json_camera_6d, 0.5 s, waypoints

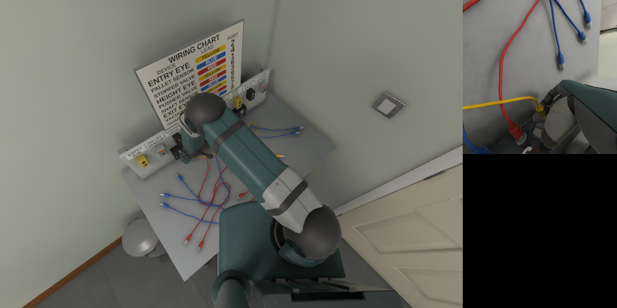R -202 -15 1024, 7 -38 92, -65 68 33, 1, tips 20 35 104, 19 56 109, 6 45 63. Camera 941, 0 -47 -88
{"arm": {"position": [-0.202, -0.015, 1.024], "rotation": [0.755, 0.624, 0.200, -0.652, 0.682, 0.332], "gripper": 0.001, "thumb": [0.020, 0.035, 0.104], "index": [0.019, 0.056, 0.109], "middle": [0.006, 0.045, 0.063]}}

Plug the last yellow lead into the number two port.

{"arm": {"position": [-0.208, -0.026, 1.026], "rotation": [0.748, 0.631, 0.208, -0.660, 0.673, 0.333], "gripper": 0.000, "thumb": [0.020, 0.051, 0.095], "index": [0.024, 0.035, 0.094], "middle": [0.006, 0.045, 0.063]}}
